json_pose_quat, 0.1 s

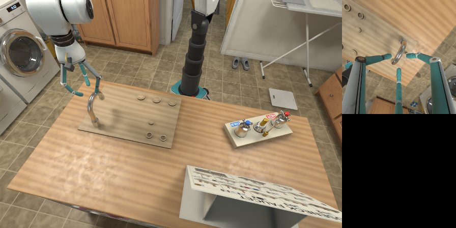R 31 -830 197, 0 0 -100, -86 -50 0, 50, tips 0 -32 199, 28 15 199, -27 15 199. Base. Camera 571 -982 698, -36 47 -81, 75 66 5
{"arm": {"position": [0.031, -0.830, 0.197], "rotation": [0.001, -0.867, 0.498, -0.002], "gripper": 0.050, "thumb": [0.000, -0.032, 0.199], "index": [0.028, 0.015, 0.199], "middle": [-0.027, 0.015, 0.199]}, "base": [0.000, 0.000, 0.000]}

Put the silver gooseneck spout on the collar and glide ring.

{"arm": {"position": [0.032, -0.829, 0.197]}}
